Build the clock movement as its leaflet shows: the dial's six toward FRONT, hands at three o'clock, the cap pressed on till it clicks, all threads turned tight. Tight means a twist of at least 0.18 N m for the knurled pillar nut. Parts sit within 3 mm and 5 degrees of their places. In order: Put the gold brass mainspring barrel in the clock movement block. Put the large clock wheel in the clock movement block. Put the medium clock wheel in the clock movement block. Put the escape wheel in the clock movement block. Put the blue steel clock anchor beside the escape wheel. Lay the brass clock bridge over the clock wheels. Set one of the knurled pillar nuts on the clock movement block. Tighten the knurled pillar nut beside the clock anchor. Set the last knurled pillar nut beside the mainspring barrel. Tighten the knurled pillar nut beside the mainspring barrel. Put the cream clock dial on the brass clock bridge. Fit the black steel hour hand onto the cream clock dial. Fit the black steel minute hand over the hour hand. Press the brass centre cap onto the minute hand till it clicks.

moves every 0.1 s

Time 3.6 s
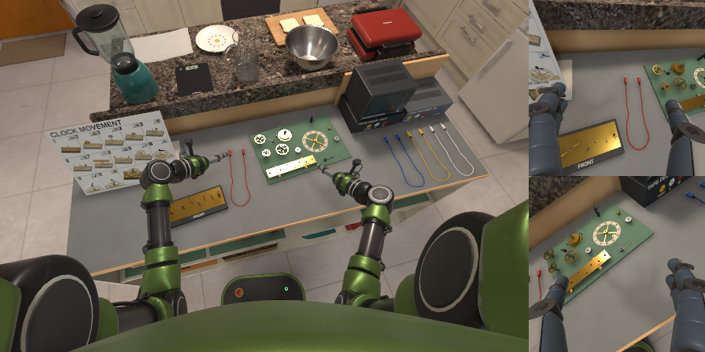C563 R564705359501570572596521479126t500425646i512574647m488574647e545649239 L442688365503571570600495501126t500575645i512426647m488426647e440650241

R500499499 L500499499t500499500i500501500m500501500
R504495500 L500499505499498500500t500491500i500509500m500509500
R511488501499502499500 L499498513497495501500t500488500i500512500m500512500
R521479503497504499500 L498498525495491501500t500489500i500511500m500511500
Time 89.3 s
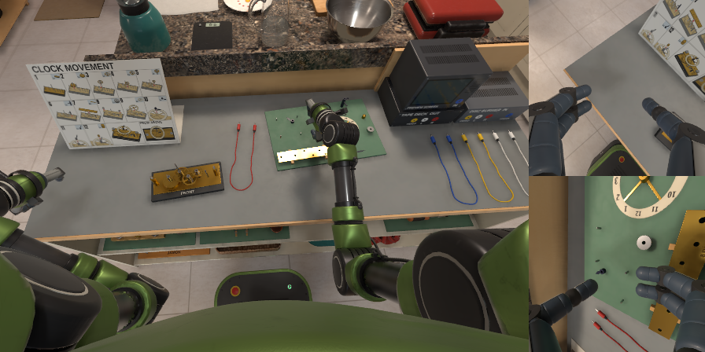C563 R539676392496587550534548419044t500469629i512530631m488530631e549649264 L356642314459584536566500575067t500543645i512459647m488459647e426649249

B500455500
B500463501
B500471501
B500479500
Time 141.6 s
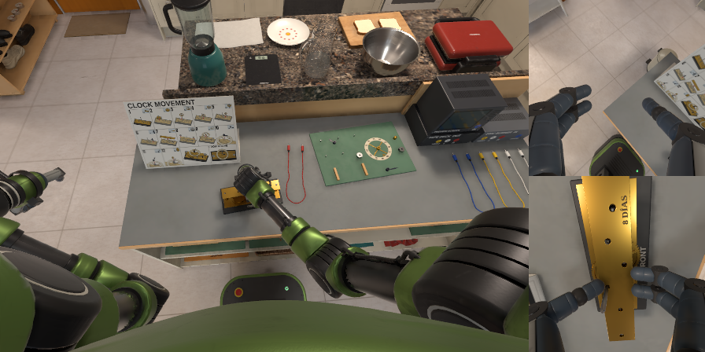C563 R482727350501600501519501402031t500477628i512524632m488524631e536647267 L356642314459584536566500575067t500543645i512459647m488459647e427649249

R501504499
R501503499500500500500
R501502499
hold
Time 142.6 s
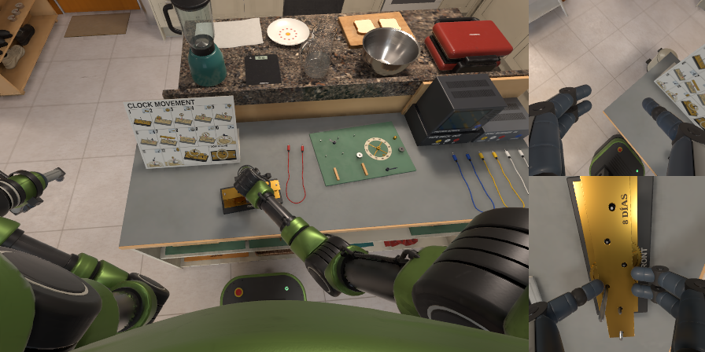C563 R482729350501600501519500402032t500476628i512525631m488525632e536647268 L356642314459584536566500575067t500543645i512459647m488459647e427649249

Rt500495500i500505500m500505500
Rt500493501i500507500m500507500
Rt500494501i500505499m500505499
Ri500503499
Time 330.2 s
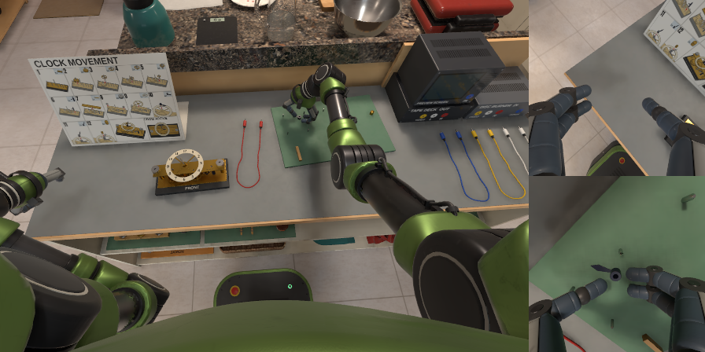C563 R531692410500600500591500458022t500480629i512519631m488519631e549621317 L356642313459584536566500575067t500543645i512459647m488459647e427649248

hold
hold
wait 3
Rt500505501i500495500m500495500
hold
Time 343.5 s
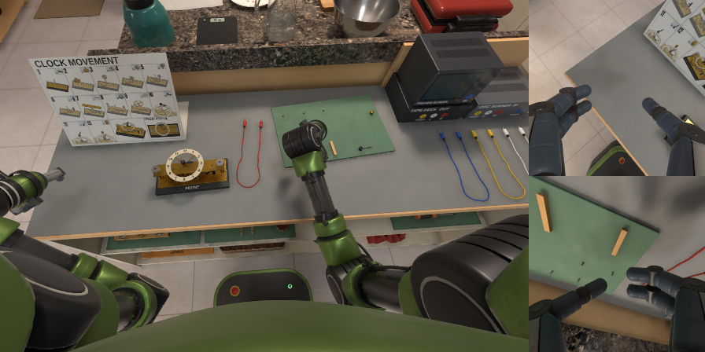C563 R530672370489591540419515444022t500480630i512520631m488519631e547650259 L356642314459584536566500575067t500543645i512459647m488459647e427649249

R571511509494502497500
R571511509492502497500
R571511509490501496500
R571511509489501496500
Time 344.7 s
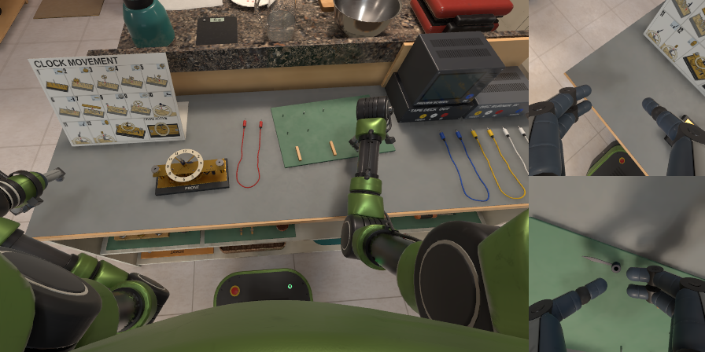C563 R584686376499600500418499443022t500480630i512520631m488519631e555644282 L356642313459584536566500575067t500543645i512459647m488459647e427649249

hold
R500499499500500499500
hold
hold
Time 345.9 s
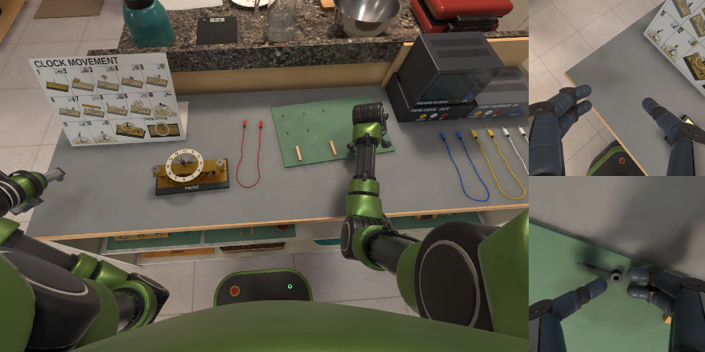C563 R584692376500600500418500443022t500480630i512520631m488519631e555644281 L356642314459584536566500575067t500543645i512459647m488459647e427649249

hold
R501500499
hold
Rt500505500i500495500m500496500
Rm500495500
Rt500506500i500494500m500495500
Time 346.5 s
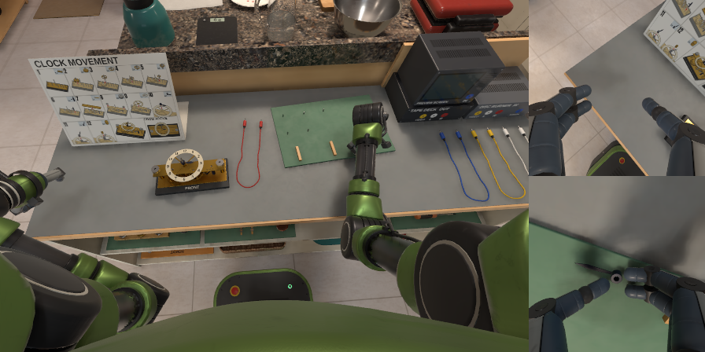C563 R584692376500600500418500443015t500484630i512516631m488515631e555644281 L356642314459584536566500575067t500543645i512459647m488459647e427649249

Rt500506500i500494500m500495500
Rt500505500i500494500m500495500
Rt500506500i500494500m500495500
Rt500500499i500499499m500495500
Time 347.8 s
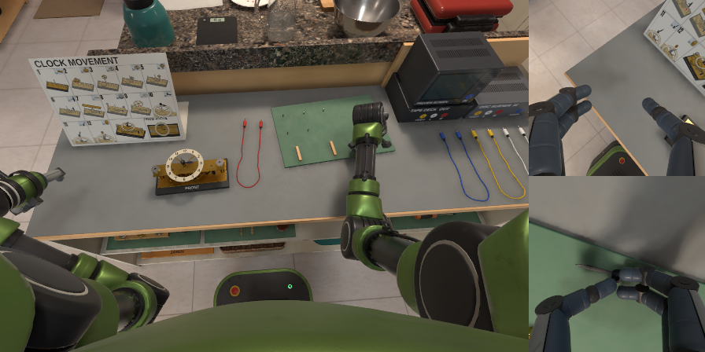C563 R584692376500600500418500443001t500491628i512512632m488506629e555644281 L356642314459584536566500575067t500543645i512459647m488459647e427649249

R500498499t500504498
R500496499m500499500
R500495499i500493497
R500493500
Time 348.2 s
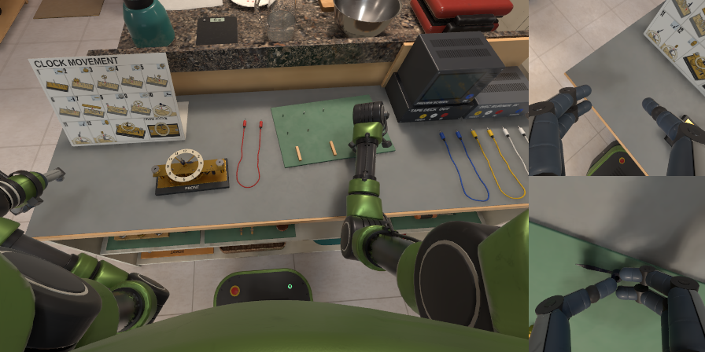C563 R584691376500600500418500443000t500491629i512512632m488505629e555644281 L356642314459584536566500575067t500543645i512459647m488459647e427649249

R501492500
R501491500
R501490499
R500491499
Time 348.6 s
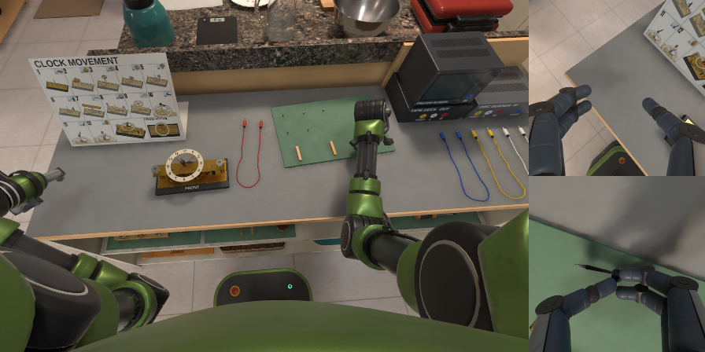C563 R584688376500600500418500443000t500491629i512512632m488505629e555644282 L356642314459584536566500575067t500543645i512459647m488459647e427649249

R500492499
R500493499
hold
R500497499t500505497i500493496m500499499
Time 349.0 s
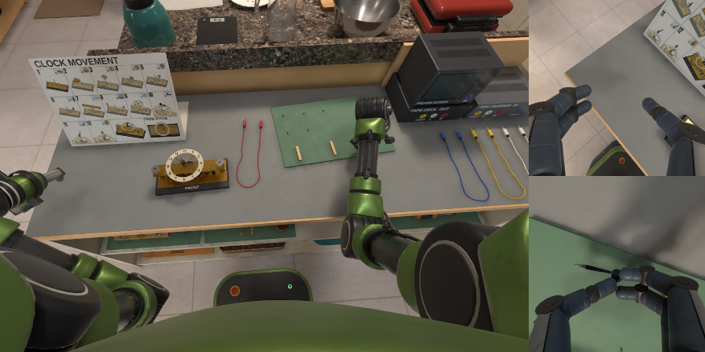C563 R584686376500600500418500443000t500491629i512512632m488505629e555644282 L356642314459584536566500575067t500543645i512459647m488459647e427649249

hold
hold
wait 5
R498495499503497501500
R494489498507494501500
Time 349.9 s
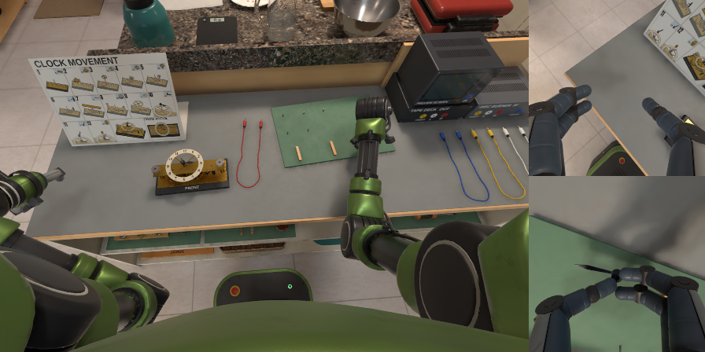C563 R584685376499600502419501441000t500491629i512512632m488504628e555644282 L356642314459584536566500575067t500543645i512459647m488459647e427649249

R482485495512490502500
R468483491516487502500
R451483488518484502500
R439484487518483502500
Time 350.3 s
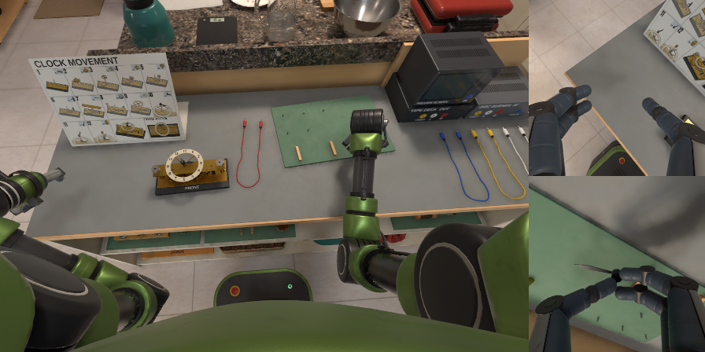C563 R574680375497598518428510432000t500491629i512512632m488504628e552648270 L356642314459584536566500575067t500543645i512459647m488459647e427649249

R433486486516483503500
R431487486514483503500
R430488486512483503500
R430489486511484503500
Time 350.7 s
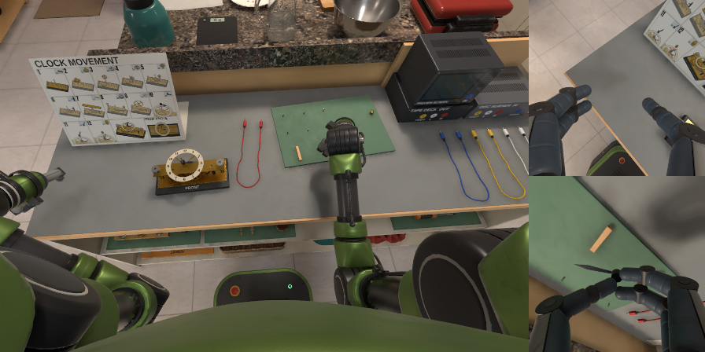C563 R546675370488593535445523420000t500491629i512512632m488504628e550650255 L356642314459584536566500575067t500543645i512459647m488459647e427649249

R429489486509484502500
R429489487507484502500
R429489487506484501500
R430490487504484500500
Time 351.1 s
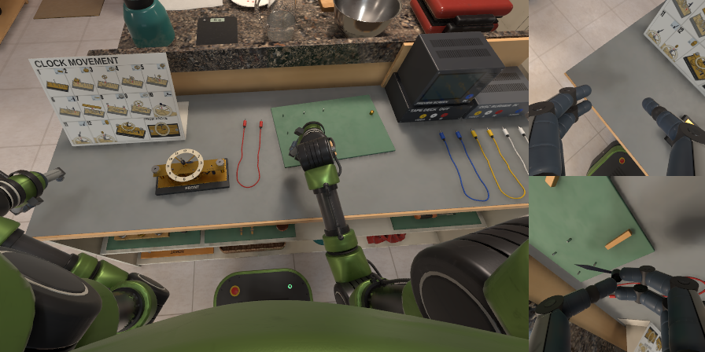C563 R520671366480589540461530413000t500491629i512512632m488504628e550650249 L356642314459584536566500575067t500543645i512459647m488459647e427649249

R430490487503483499500
R430489488502483499500
R429489488500483498500
R429489488499484497500
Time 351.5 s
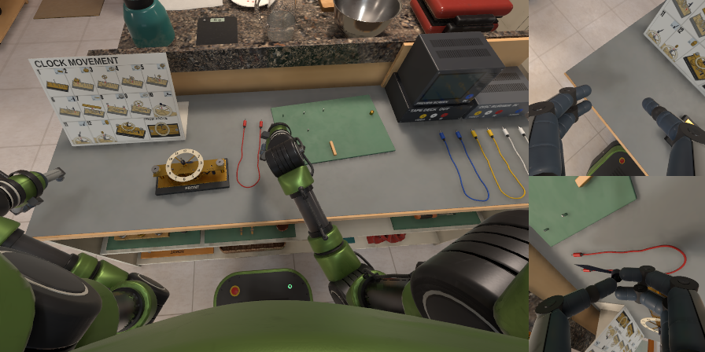C563 R495667362475589537480533408000t500491629i512512632m488504628e548650253 L356642314459584536566500575067t500543645i512459647m488459647e427649249

R429489488498484496500
R429489488497484495500
R429489488495484494500
R429489488493483493500
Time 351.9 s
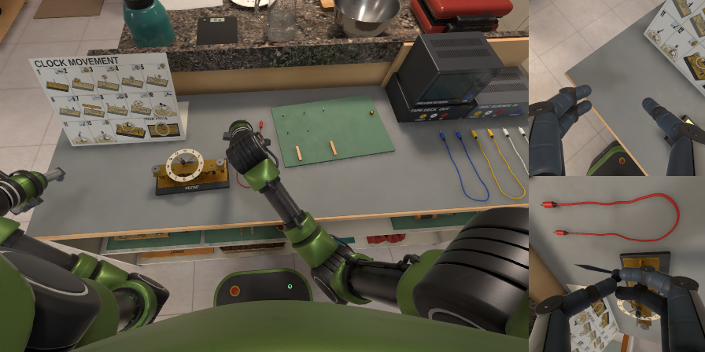C563 R469664358475593528500529404000t500491629i512512632m488504628e539648263 L356642314459584536566500575067t500543645i512459647m488459647e427649249

R429489488492483491500
R429490488491483490500
R429492488490482488500
R432494489489482486500
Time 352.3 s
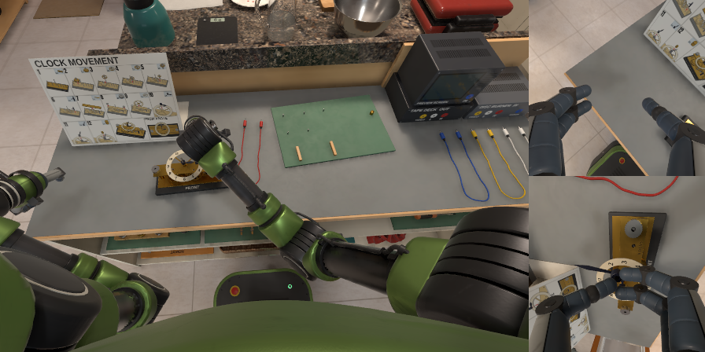C563 R447661354482597515521518404000t500491629i512512632m488504628e521642275 L357642314459584536566500575067t500543645i512459647m488459647e427649249

R443499492488483486500
R457504494489484487500
R474508496491487490500
R488508498493491493500
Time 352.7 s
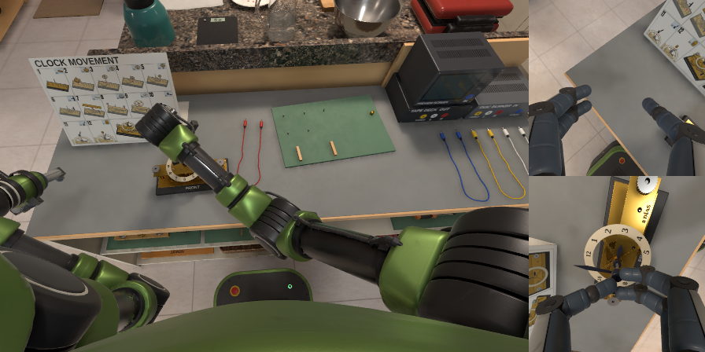C563 R430663352498600499541500409000t500491629i512512632m488504628e505630285 L357642314459584536566500575067t500543645i512459647m488459647e428649249

R497505499496495496500
hold
R501500499
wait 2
R501500499499501502500
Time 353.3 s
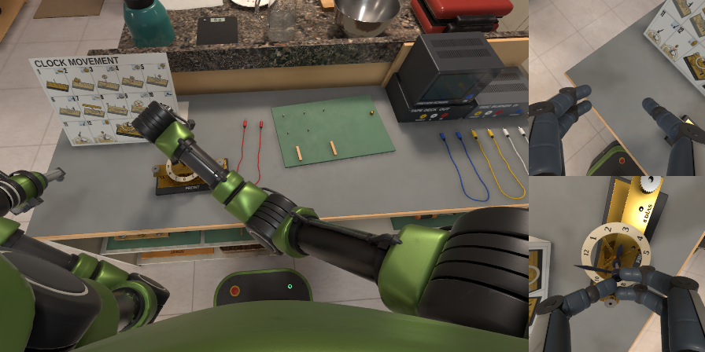C563 R429664352501600495545495411000t500491629i512512632m488504628e503628287 L357642314459584536566500575067t500543645i512459647m488459647e428649249

R502500499498501503500
R502500499498502504500
R502499499498502504500
R501499499
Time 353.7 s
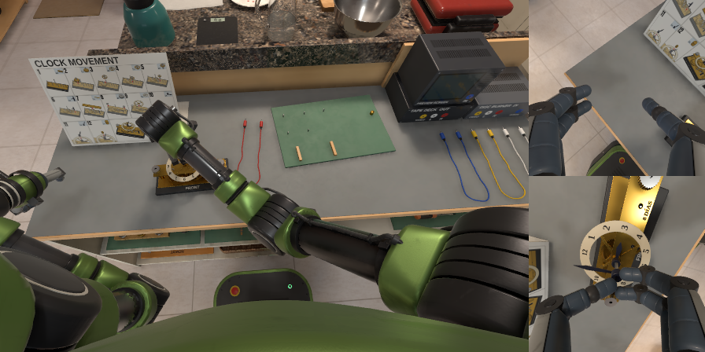C563 R429665351497600493544495410000t500491629i512512632m488504628e504629287 L357642314459584536566500575067t500543645i512459647m488459647e428649249

R501500499
R501502499
R501504499
R501505499
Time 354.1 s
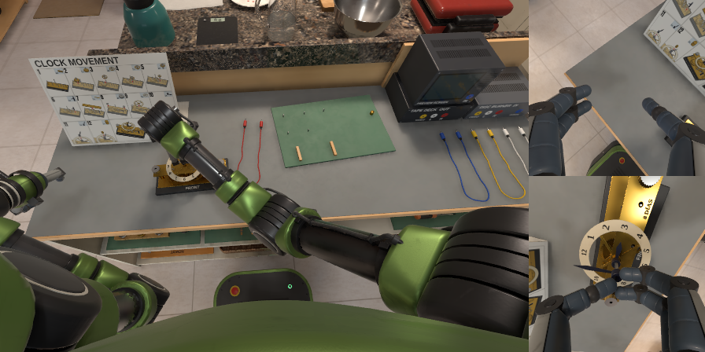C563 R429665351496600492543495410000t500491629i512512632m488504628e504629287 L357642314459584536566500575067t500543645i512459647m488459647e428649249

R501505499
hold
R501502499
hold
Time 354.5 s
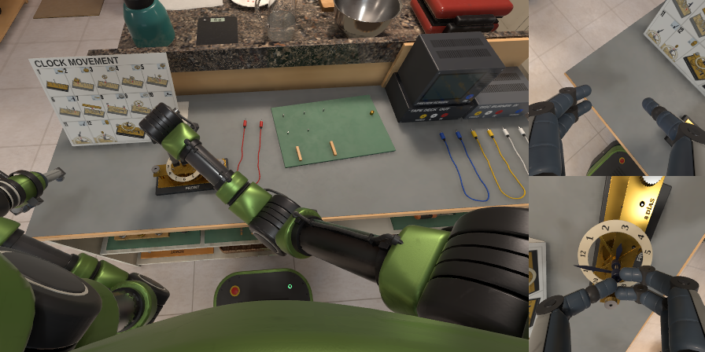C563 R429667351496600492543495410000t500492629i512512632m488504628e505629286 L357642314459584536566500575067t500543645i512459647m488459647e427649249

hold
hold
R501504500499500502500
R501509500499500503500
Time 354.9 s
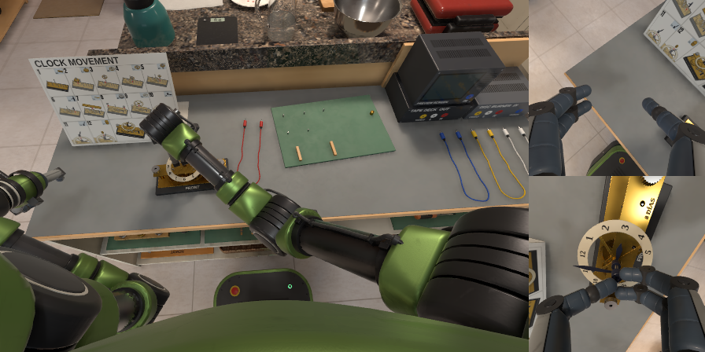C563 R429667351496600492544495410000t500492628i512512632m488504628e505630286 L357642314459584536566500575067t500543645i512459647m488459647e427649249

R501512500
R501510499
R501506499
hold
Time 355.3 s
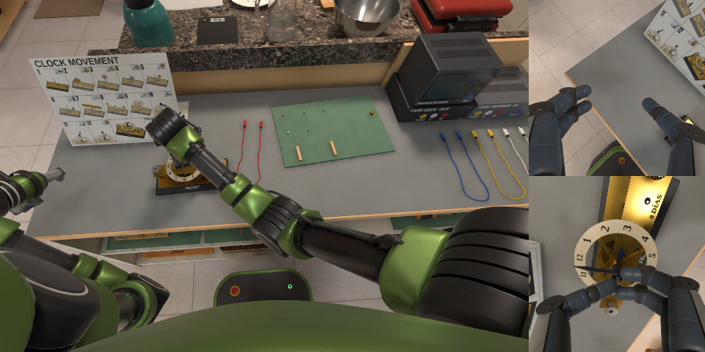C563 R429671352494599491544495410000t500492628i512512632m488504628e506631286 L357642314459584536566500575067t500543645i512459647m488459647e427649249

hold
Rt500503499i500494497
Rt500501500i500498499
Rt500499500i500501500m500501500
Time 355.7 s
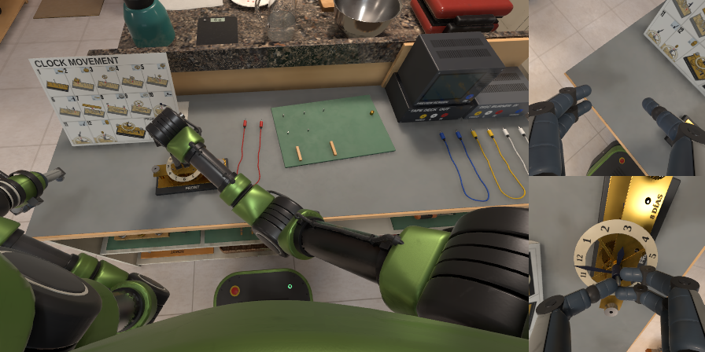C563 R429671352494599492544495410000t500492628i512512632m488504628e506631286 L357642314459584536566500575067t500543645i512459647m488459647e427649249

Rt500498500i500503500m500502500
Rt500496500i500504500m500504500
Rt500495500i500505500m500505500
Rt500489500i500507499m500511501
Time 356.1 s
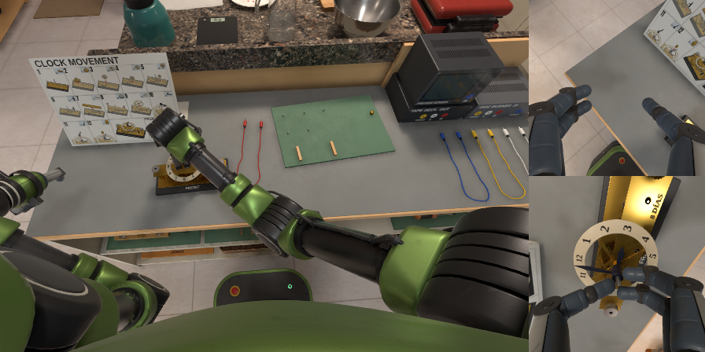C563 R429672351494599491544495410006t500489628i512516632m488508628e506631286 L357642314459584536566500575067t500543645i512459647m488459647e428649249

Rt500491501i500504499m500511502
Ri500502499
hold
R501497499m500502501
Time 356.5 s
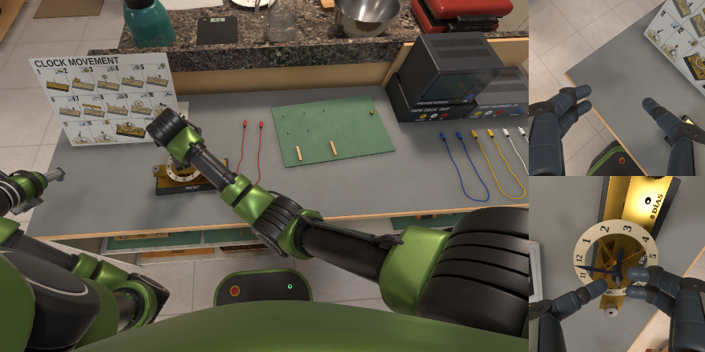C563 R429672351494599491544495410021t500480629i512520631m488517630e506631286 L357642314459584536566500575067t500543645i512459647m488459647e427649249

R501489499
R502479500501501501500
R509472502505505506500
R521472504509509510500m500501500
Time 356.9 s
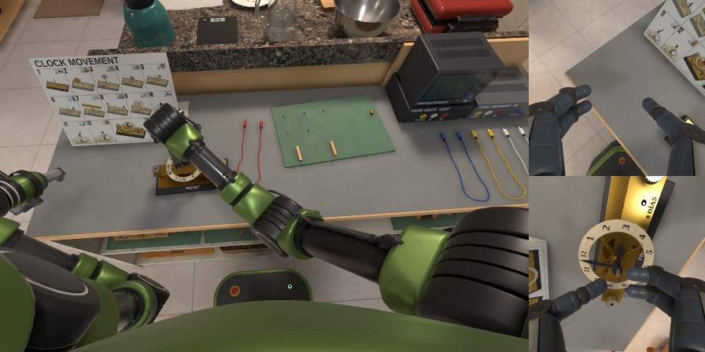C563 R429667352493599492543496410022t500480629i512520631m488518630e507631286 L357642314459584536566500575067t500543645i512459647m488459647e428649249

R541480510511512513500
R557489517512513514500
R568497523512513513500
R571502525511513511500
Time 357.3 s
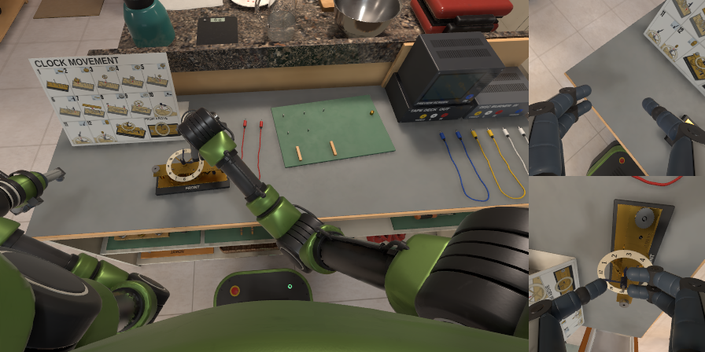C563 R447661358476596510527517405023t500480629i512520631m488519630e522641278 L357642314459584536566500575067t500543645i512459647m488459647e427649249

R571505525510512509500
R571507525509511508500
R571508525507511507500
R571508525506511505500
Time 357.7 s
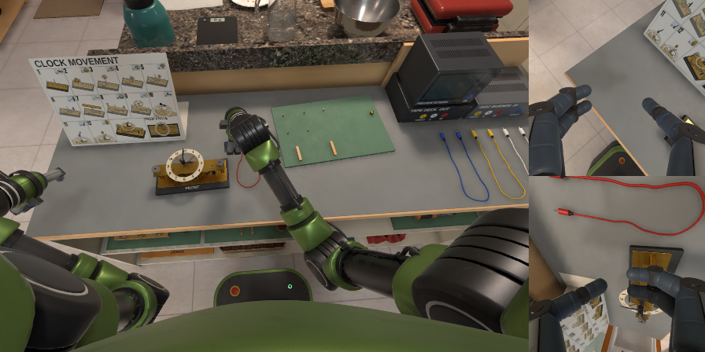C563 R468662366468592523513528405023t500480629i512520631m488519630e537647270 L357642314459584536566500575067t500543645i512459647m488459647e427649249

R570508525505511504500
R570508526505511503500
R569508526504511502500
R570508526503511501500
